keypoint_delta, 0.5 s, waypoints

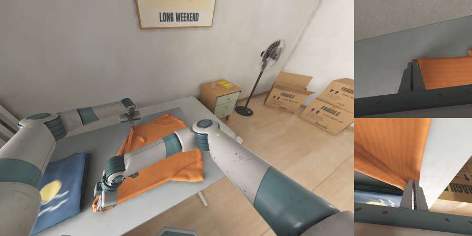R -329 617 143, -49 85 -20, 40 1 -92, 5. L -341 632 637, -22 94 28, 91 9 40, 3. Base. Camera 660, 0 65 76, 100 0 0

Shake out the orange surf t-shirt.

R497500498502501495499501504 L497500499496500499504501503 B500500500
